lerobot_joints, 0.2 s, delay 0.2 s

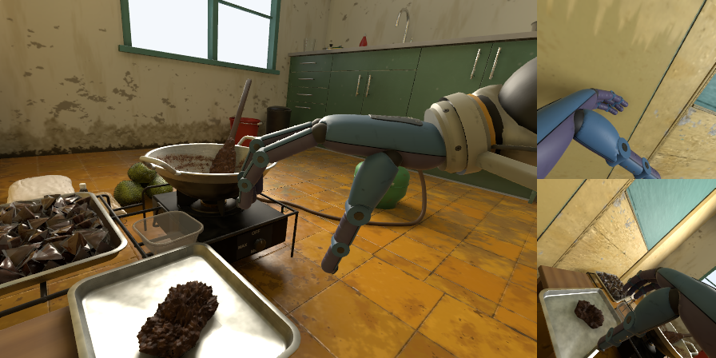R joints 13 29 -1 130 -9 -53 39, 652 -382 361, 49 -10 -87, 85 -18 50, 91, tips 15 -12 144, 23 94 142, 6 94 142, -11 95 138. L joints 60 2 -49 107 -41 -83 126, 843 -121 566, 84 -41 -35, -48 -87 -11, 116, tips 15 27 139, 23 -111 142, 6 -111 142, -11 -111 137. Torso joints 23. Camera 666 -145 487, 5 -95 -31, -99 -8 8
{"right_j1.pos": 13.1, "right_j2.pos": 29.1, "right_j3.pos": -1.1, "right_j4.pos": 130.4, "right_j5.pos": -8.6, "right_j6.pos": -52.8, "right_j7.pos": 39.0, "right_grip.pos": 78, "right_thumb_x.pos": 14.8, "right_thumb_y.pos": -12.0, "right_thumb_z.pos": 143.8, "right_index_x.pos": 22.8, "right_index_y.pos": 93.9, "right_index_z.pos": 142.0, "right_middle_x.pos": 6.4, "right_middle_y.pos": 94.0, "right_middle_z.pos": 142.2, "right_ring_x.pos": -10.7, "right_ring_y.pos": 94.9, "right_ring_z.pos": 137.7, "left_j1.pos": 59.5, "left_j2.pos": 2.4, "left_j3.pos": -48.7, "left_j4.pos": 107.3, "left_j5.pos": -40.6, "left_j6.pos": -82.7, "left_j7.pos": 125.6, "left_grip.pos": 100, "left_thumb_x.pos": 15.1, "left_thumb_y.pos": 26.8, "left_thumb_z.pos": 138.8, "left_index_x.pos": 23.0, "left_index_y.pos": -110.9, "left_index_z.pos": 142.2, "left_middle_x.pos": 6.0, "left_middle_y.pos": -110.8, "left_middle_z.pos": 142.1, "left_ring_x.pos": -10.5, "left_ring_y.pos": -111.5, "left_ring_z.pos": 137.5, "t1.pos": 22.6}

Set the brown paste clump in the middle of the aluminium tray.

{"done": true}
